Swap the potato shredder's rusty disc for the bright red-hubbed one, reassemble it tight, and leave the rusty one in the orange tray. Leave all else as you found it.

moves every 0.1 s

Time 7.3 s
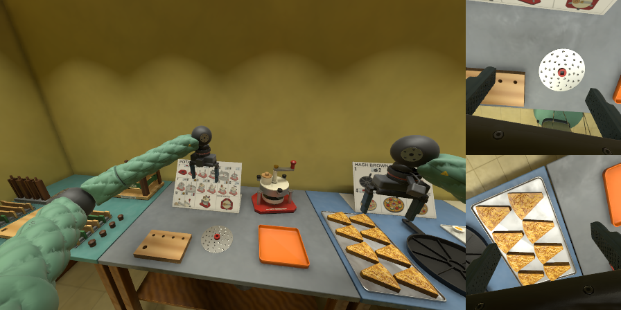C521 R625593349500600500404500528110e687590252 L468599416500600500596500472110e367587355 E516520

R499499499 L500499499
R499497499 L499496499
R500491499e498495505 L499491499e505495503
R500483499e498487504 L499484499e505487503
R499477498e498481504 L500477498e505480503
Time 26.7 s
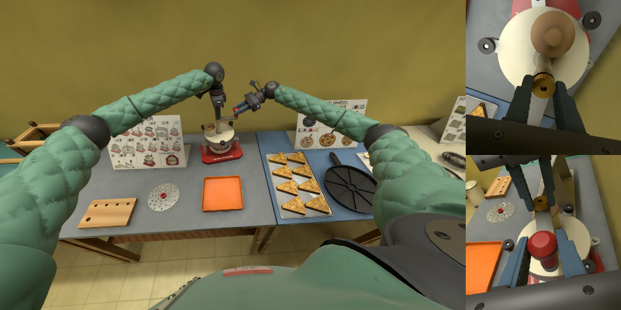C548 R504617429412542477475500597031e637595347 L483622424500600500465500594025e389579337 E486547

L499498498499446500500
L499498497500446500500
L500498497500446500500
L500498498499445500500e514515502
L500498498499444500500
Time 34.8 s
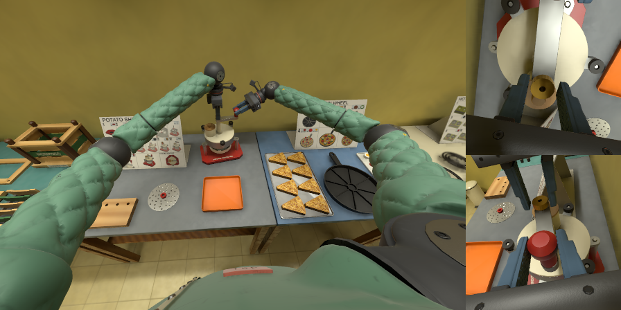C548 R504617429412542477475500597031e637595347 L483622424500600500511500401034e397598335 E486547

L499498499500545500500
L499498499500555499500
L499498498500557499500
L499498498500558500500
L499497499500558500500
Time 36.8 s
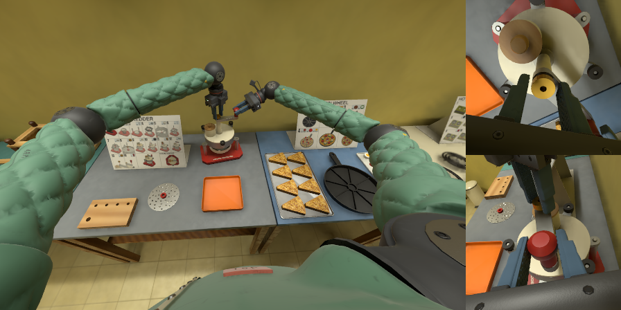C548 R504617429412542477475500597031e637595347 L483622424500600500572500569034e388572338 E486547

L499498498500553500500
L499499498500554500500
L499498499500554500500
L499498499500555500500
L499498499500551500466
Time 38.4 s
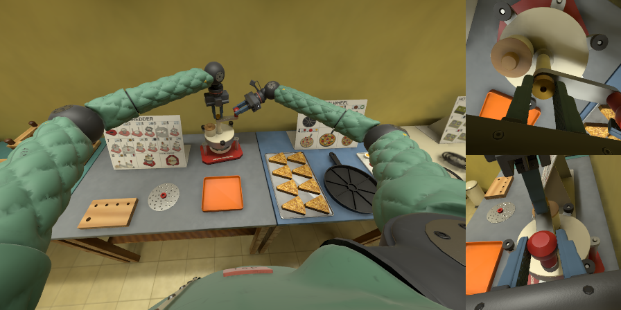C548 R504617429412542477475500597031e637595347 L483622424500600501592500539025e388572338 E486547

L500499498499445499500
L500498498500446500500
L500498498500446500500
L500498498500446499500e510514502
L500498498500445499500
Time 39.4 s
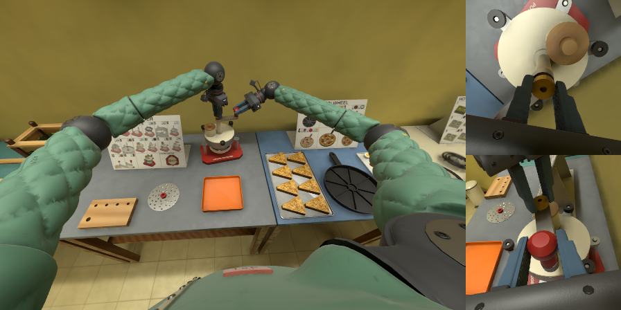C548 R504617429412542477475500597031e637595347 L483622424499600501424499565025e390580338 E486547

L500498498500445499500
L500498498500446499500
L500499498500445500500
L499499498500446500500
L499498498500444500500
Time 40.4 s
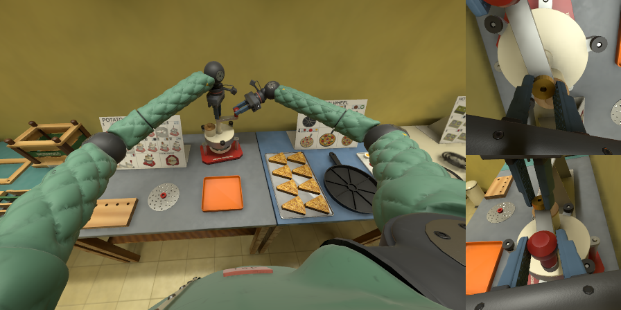C548 R504617429412542477475500597031e637595347 L482622424500600500481500402025e395595336 E486547

L500498498500465500500
L499497498500486500500e506496504
L499495498e502488505
L499495498e502487505
Le504493504
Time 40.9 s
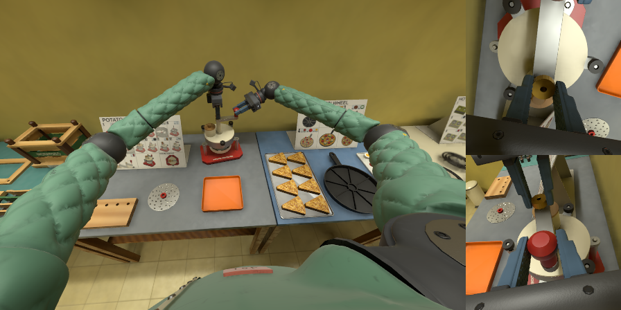C548 R504617429412542477475500597031e637595347 L482621424500600500513500401025e395594336 E486547

hold
L500498499
hold
hold
hold
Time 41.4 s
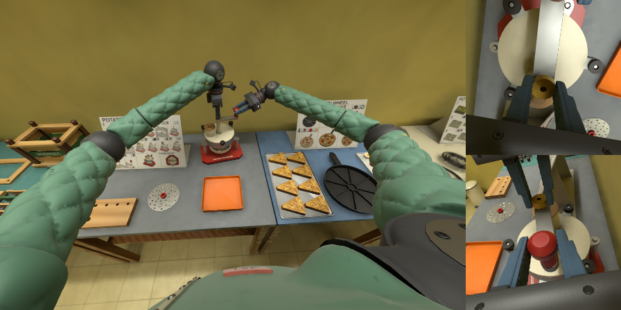C548 R504617429412542477475500597031e637595347 L483621424500600500513500401025e394593336 E486547

R499498498500500500524 L498488496500502500500e502486505
L497480492500505500500e494472506
L493481479500513500500e481468501
R500497498501500499500 L487490465500522500500e472480493
R500491499502500493500 L483495454500530499500e467493486
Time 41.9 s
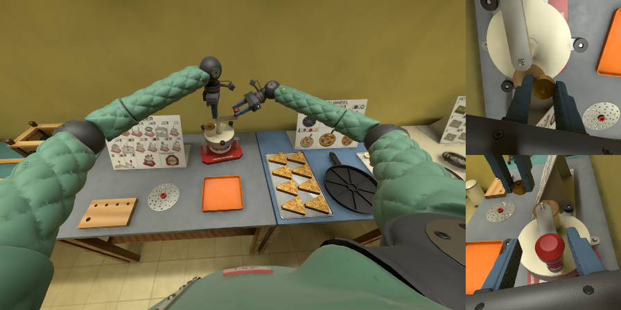C548 R504617429413544477475500597055e637594347 L479615413499600501488501401025e384582335 E486547

R500485499503500487500 L481500449499535499500
R500476499506500478500e487474518 L481509449499537500500
R499472499508500470500e480466524 L482518450499539500500
R488480496510500464500e468461531 L485526455499537500500
R476491493511500460500 L486532458499535500500
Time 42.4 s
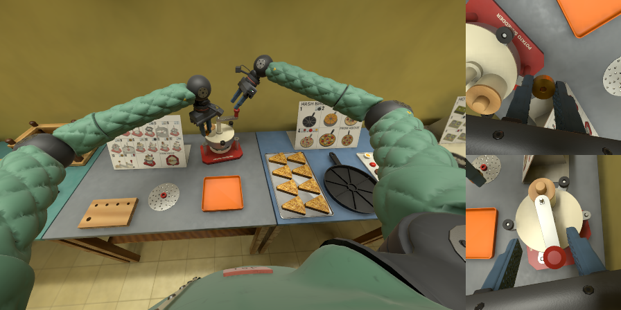C548 R501607429446583486475500597055e632577356 L470624389500600500428500431025e365585323 E486547

R474507493510500461500 L486534459499535500500
R480518495509500466500 L485534460500535500500
R488521495507500474500 L486534459500536500500
R493516496505500482500 L487535458500536500500
R498508497503500490500 L488534459500535500500
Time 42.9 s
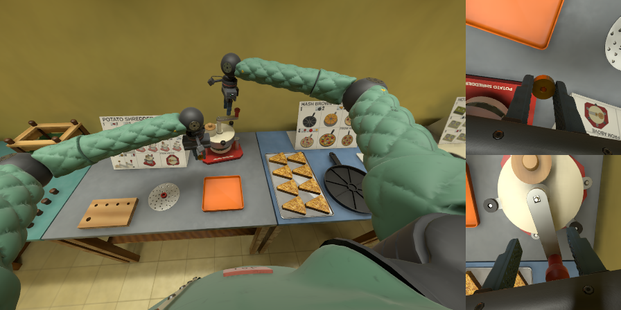C548 R495616427491600498475500597055e613565368 L464644367500600500401500490025e353592310 E486547

L487533460500535500500
L486534459499535500500
R499499499 L486535459500536500500
L486535459500536500500e484514474
L486534460500535500500e485511475
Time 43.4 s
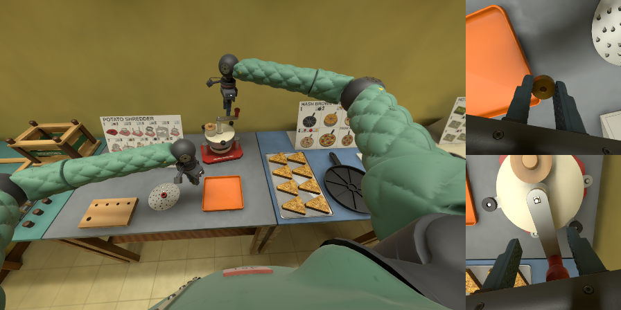C548 R494616427493600498475500597055e611564369 L456663346500600500416500554025e342597297 E486547

L486535459500536500500
L487534460500535500500
L489529467499528500500
L492525475499521500500
L496521487500512500500
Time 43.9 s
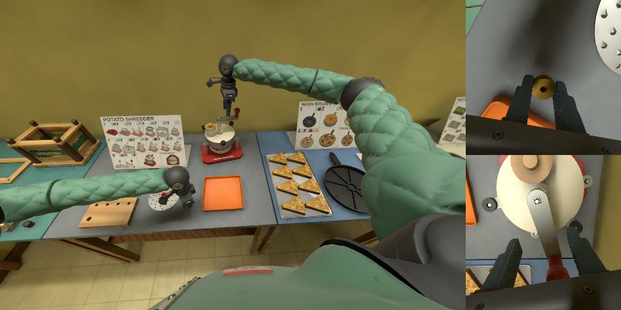C548 R494616428493600498475500597055e611564370 L450680329500600500454500589025e335600286 E486547

L498518495
L500512499
L500509499500500500515
L500504499500500500513
hold
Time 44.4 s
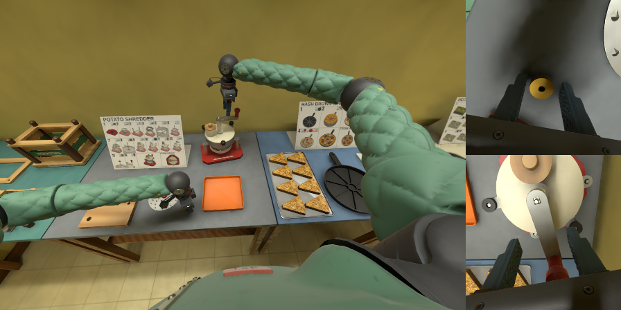C548 R494616427493600498475500597055e611564370 L450686329500600500455500590040e336603284 E486547

hold
hold
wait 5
R501499498 L501499499
L502500499
hold
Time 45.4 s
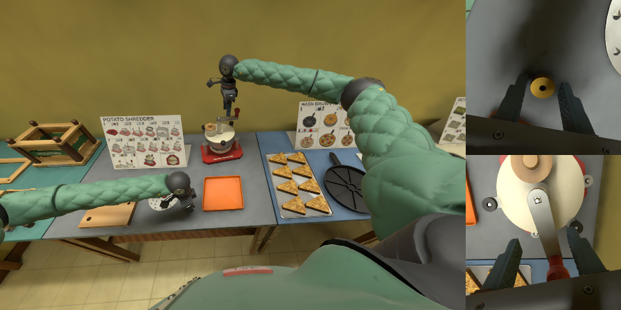C548 R494616427493600498475500597055e611564370 L450686329500600500455500590038e336603284 E486547

hold
hold
R500506500500499500490
R500513500
R500517500500498500500
R500517501
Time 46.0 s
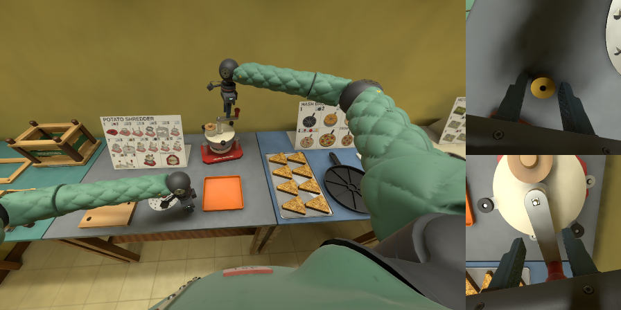C548 R494621428493600498473500596045e611567370 L450686329500600500455500590038e336603284 E486547

R501517500500498500500
R501514500
R500508500 L500498499
R500502499
hold
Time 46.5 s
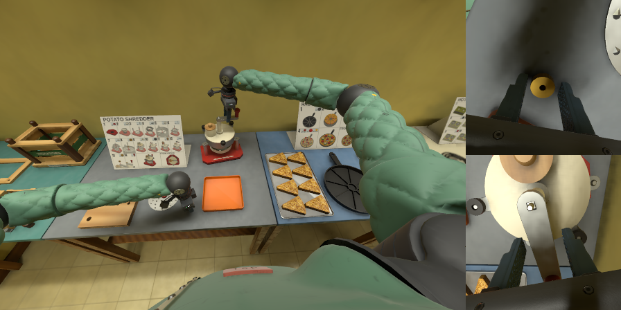C548 R494628428493600498472500596045e610570369 L450686329500600500455500590038e336603284 E486547

R501498498500500500460
R500498499500500500460
R500498499500500500460
R500499499500500500474
hold
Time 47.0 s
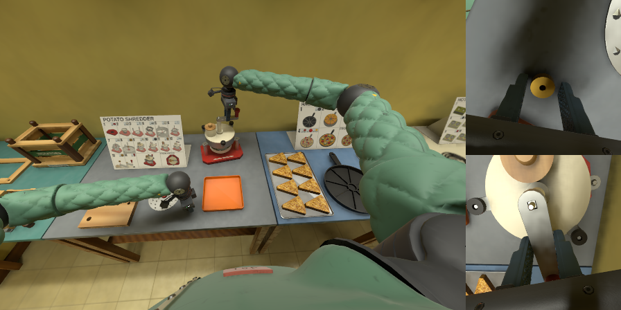C548 R494627428493600497472500596025e610570369 L450686329500600500455500590038e336603284 E486547

R500497499502500496500
R500494499503500493500
R500487499502500494500
R500481499
R500478499
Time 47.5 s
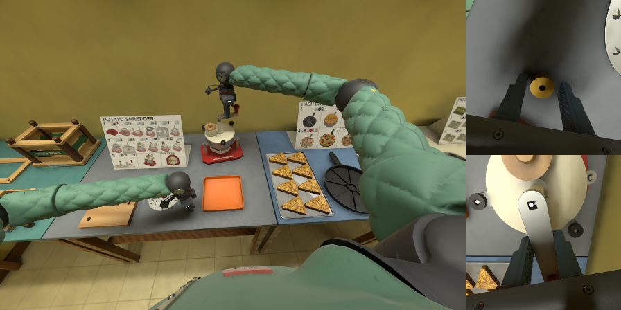C548 R494622428500600500472500596025e608566371 L450686329500600500455500590038e336603284 E486547

R501480498
R501486498
R500494499
hold
hold
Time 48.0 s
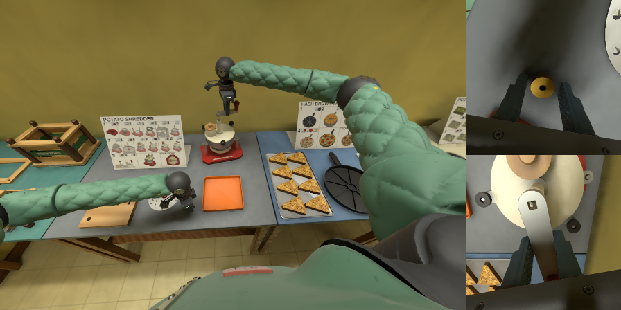C548 R494618428500600500472500596025e608564371 L450686329500600500455500590038e336603284 E486547

R507492490500502500500 L500489500500501500500
R514487479500506500500 L501477501500502500500e499487507
R522486468500510500500 L502468507501507500500
R527492461500513500500 L502464513500513501500
R529507460500514500500e531505485 L502456520500518501500
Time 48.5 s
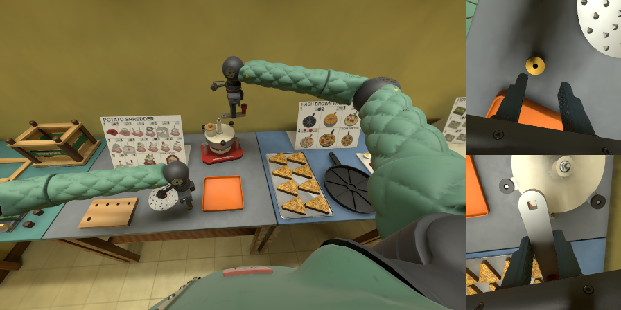C548 R504614414500600501488499599025e619563366 L451672333500600500468500595038e335596288 E486547

R526522463499514500500e525511486 L503451525500521500500
R522534468499513500500e520517487 L503449526500522500500
R518538472499512500500e517518488 L502450526500522500500
R518541472499512500500 L502450525500522500500
R518541472500512500500 L501448526500522500500
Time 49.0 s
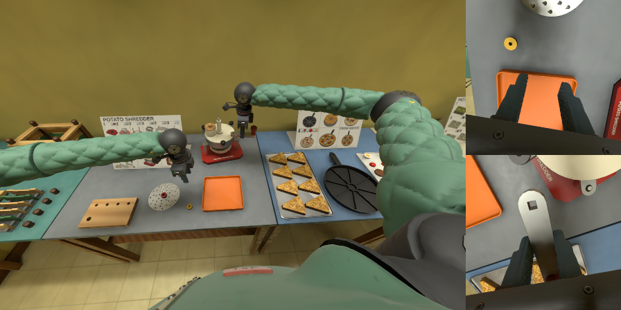C548 R514632400500600500509500600025e633570357 L452647346500600500505500600038e336578297 E486547

R518541471500512500500 L502448526500523500500
R518540472500512500500 L503451527499523500500
R518541472500512500500 L503457535500524500500e513473520
R518542473500512499500 L503465542500525500500
R517541473500512500500e511516487 L504476548500525500500
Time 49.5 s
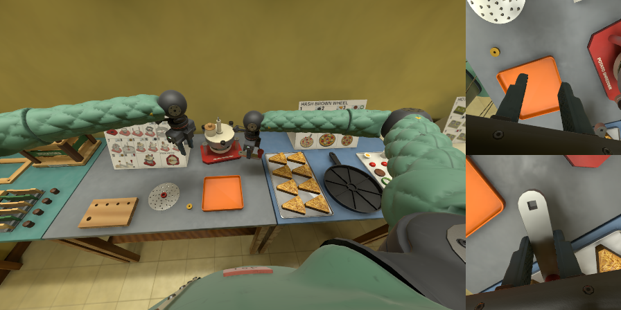C548 R525658384500600500533500594025e643580348 L454622367500600500552500585038e341563307 E486547

R518541473500512500500e512515486 L504486553500524500500
R517539473500511500500e510515487 L503494554501523500500
R517538473500511500500 L503498555501523500500
R513533479500509500500 L504499556501523500500
R508525487500505500500 L505500554501522500500
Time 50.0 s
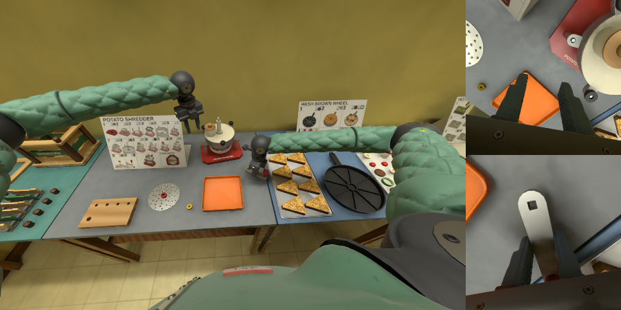C548 R533677372500600500550501587025e650587340 L456620394500600499581500559038e354560319 E486547

R503520493500503499500 L504500556501522500500
R500516497 L503500556501523500500
R499511499501500500500 L503502554501523500500
R500507498501500500519 L504507551501524500500
R500503498 L504521543501526500500
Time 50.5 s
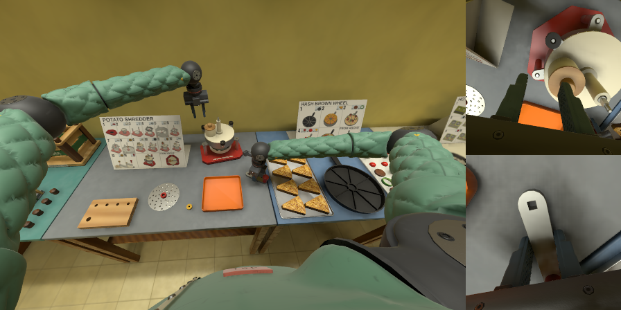C548 R534686370500600500552500585027e649591338 L458621424501600499598500519038e371561331 E486547

L502534531501527501500
L500538517501522501500
L499529505502514500500
L499518499501507500500
L498505498501502500500
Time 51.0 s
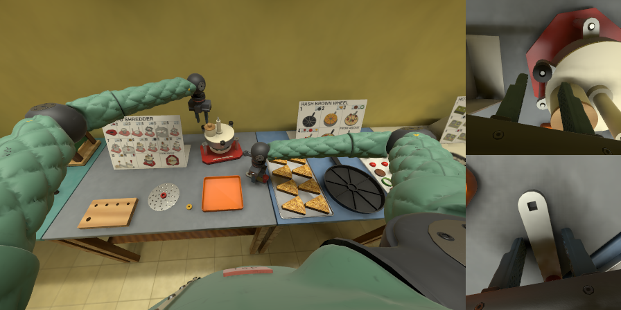C548 R533686370500600500552500585044e649591338 L459637433500600499599500486038e379568335 E486547

hold
hold
hold
hold
hold
R498498499 L498498498
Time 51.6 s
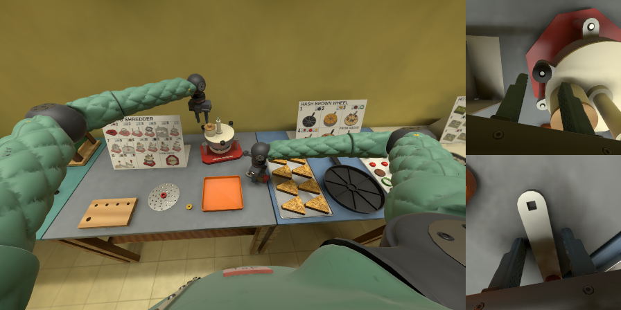C548 R533686370500600500552500585044e649591338 L459637433500600500599500486038e379568335 E486547

L498498498
hold
R500499499
hold
R500493499 L500504499500503500500
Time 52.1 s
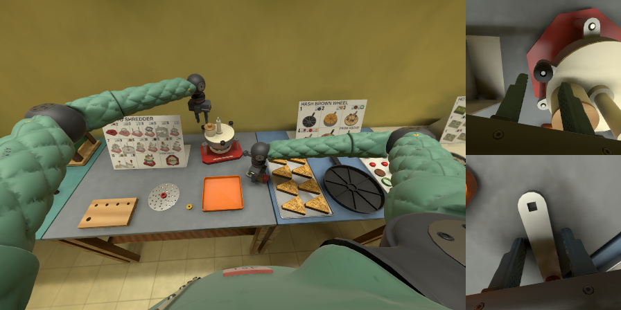C548 R533686371500600500552500585044e649591339 L459637433500600500599500486038e379568335 E486547

R499482499 L499513499500508500500
R499474499 L499520498500511500500
R499472499 L499522498500512500500
R500478499e500491503 L500516498500509500500
L500507499
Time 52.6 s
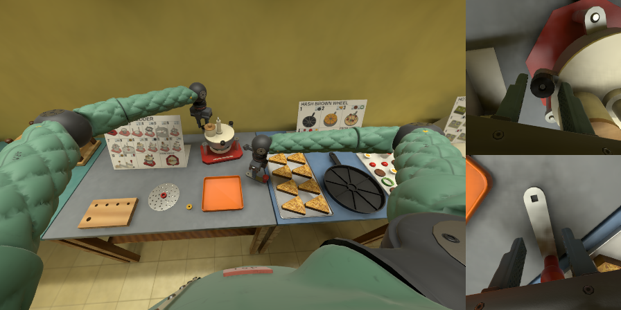C548 R533675371500600500552500585044e651587338 L459647433500600499595500469038e380573335 E486547

R499497498 L499500499501501500500
hold
L499498499500500500462
hold
hold
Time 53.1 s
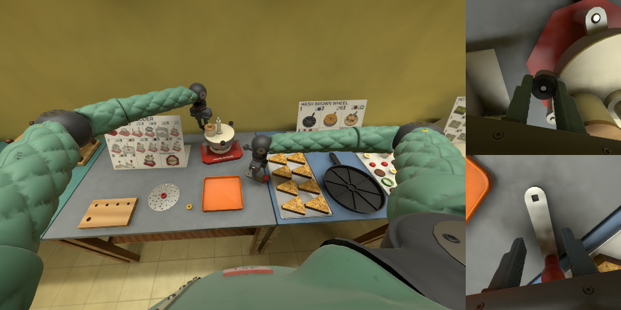C548 R533675371500600500552500585044e651586339 L459648434500600500595500468026e380573335 E486547

L500498498
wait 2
L500498498500478499500
L500498498500455499500
L500498498500445500500
L500498498501445500500
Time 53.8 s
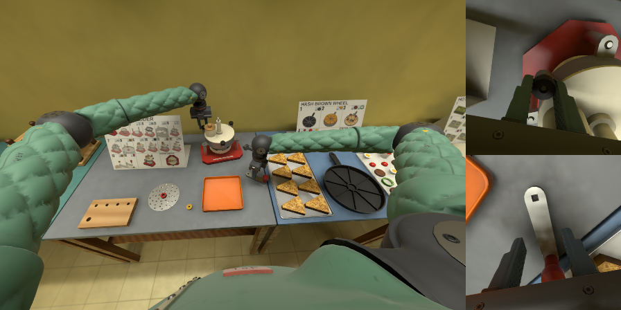C548 R533675370500600500552500585044e651586338 L459647433500600500598500520026e380574335 E486547

L500498498501445500500
L499498498500446500500
L499498498500445500500
L499498498500445500500
L499498497501445500500
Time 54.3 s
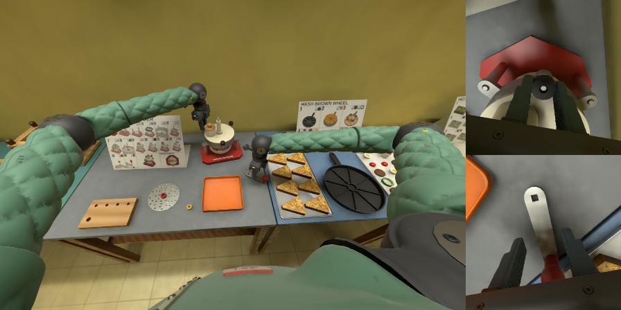C548 R533675370500600500552500585044e651586338 L459647433500600500533500594026e380576334 E486547

L499498497501446500500
L499498497500446500500
L499498497500446500500
L499498497500446500500
L499499497499445500500
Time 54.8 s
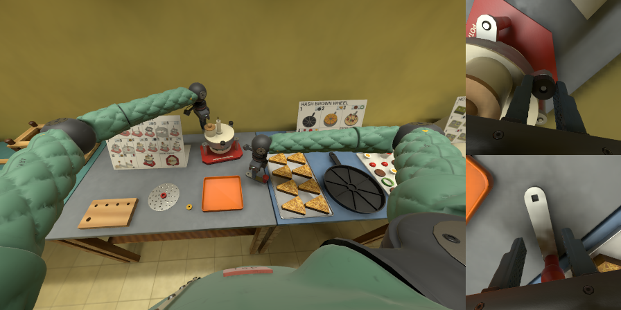C548 R533675370500600500552500585044e651586338 L459647433500600501437499578026e380579333 E486547

L499499497499446500500
L500498497500446500500
L500498496500445500500e510514502
L500498496499445500500e511517501
L500499496499446500500
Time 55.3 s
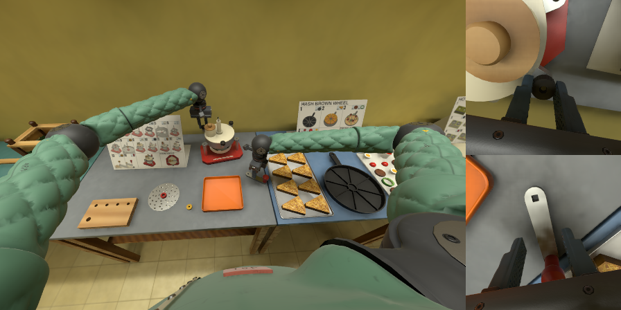C548 R533675370500600500552500585044e651586338 L459647433500600501401500489026e380584332 E486547

L500499496499445500500
L500499496499445500500
L500499497499446500500
L501499497499445500500
L501499497499445500500
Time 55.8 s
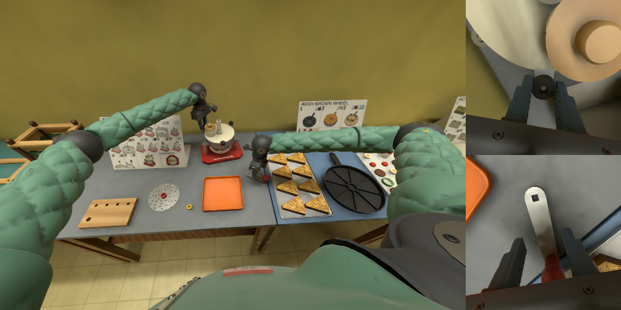C548 R533675370500600500552500585044e651586338 L459647434500600501457501410026e381589332 E486547

L501498497499445500500
L501498497499446499515
L501498497499460499508
L500498497499481500500
L499499499500509500500
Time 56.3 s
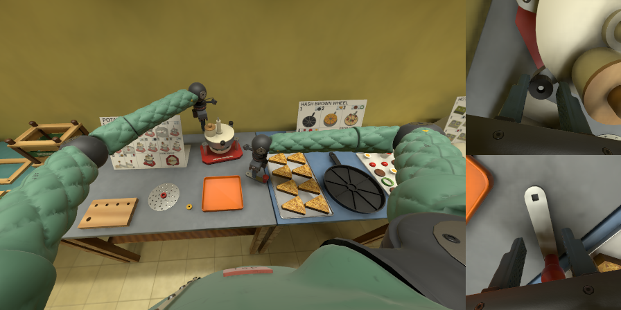C548 R533675370500600500552500585044e651586338 L459647433500600500532500405034e382593331 E486547

L499499499500536500500
L499499499500551500500
L499498499500555500500
L500498498500555500500e505485507
L500497499500555500500
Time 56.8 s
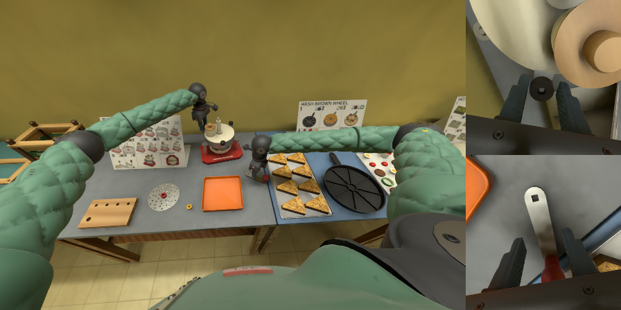C548 R533675371500600500552500585044e651586339 L459647433500600500451500413034e381588332 E486547

L499498499500555500500
L499499499500555500500
L499498498500554500500
L499498498500554500500
L499498499500554500500
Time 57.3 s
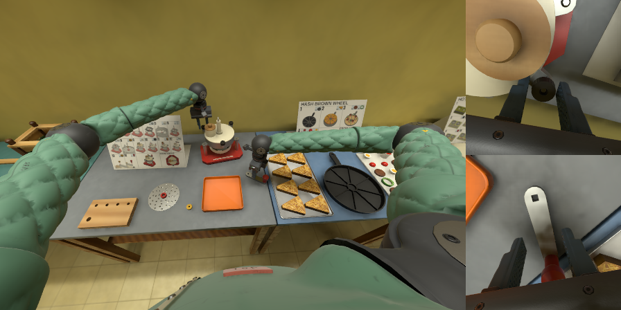C548 R533675371500600500552500585044e650586339 L459647433500600500401499486034e380582333 E486547

L499498499500555500500
L499498498500554499500
L499499498500554499500
L499498499500554500500
L500498499500554500500
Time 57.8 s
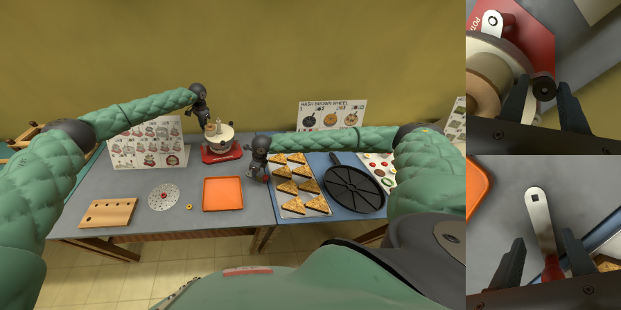C548 R533675371500600500552500585044e651586339 L459647433500600500445500583034e380579334 E486547

L500498499500554500500
L499498498500555500500
L499498498500554500500
L499499498500554500500
L500498499500554500500
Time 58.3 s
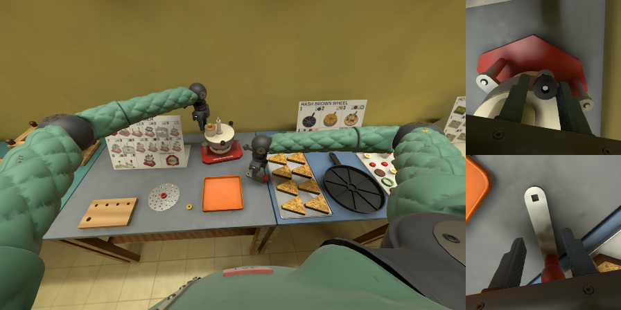C548 R533675371500600500552500585044e650586339 L459647433500600500542500591034e380576334 E486547

L500498499500554500500
L499498499500553500500
L499498499500554500500
L499498498500555500500
L500499498500553500500e509494506
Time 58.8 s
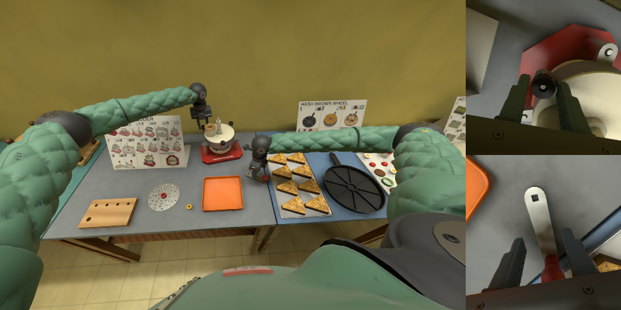C548 R533675371500600500552500585044e650586339 L459647433500600500598500522034e380573335 E486547

L499499499500548500466
L499497499500528500500
hold
hold
hold
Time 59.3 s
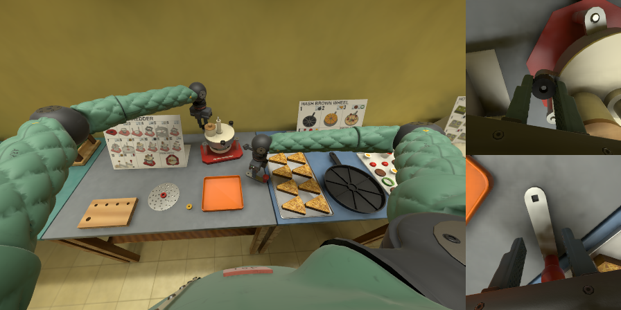C548 R533675370500600500552500585044e651586338 L459647433500600500595500468026e380570335 E486547

hold
L500498498500477500500
L500498498500454500500
L500498498500446499500
L500498498500445499500
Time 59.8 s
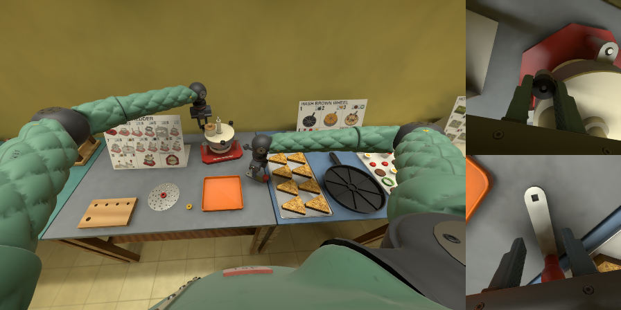C548 R533675370500600500552500585044e651586338 L459646433500600500596500529026e380571335 E486547

L500498498500445499500
L500498498500444499500
L500498498500445499500
L500498498500444499500
L500498498500445500500
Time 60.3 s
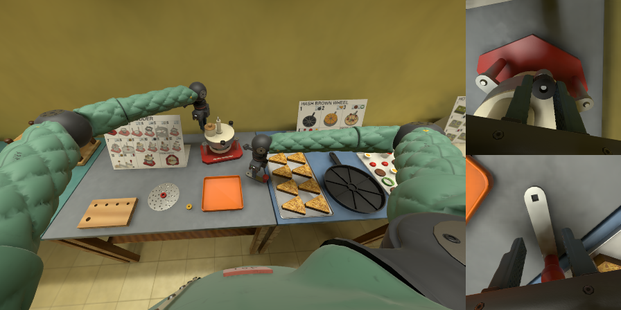C548 R533675370500600500552500585044e651586338 L459646433500600500535500594026e380573335 E486547

L500498497501445500500
L499498497501445500500
L499498497500445500500
L499499497500445500500e509506503
L499499497500445500500
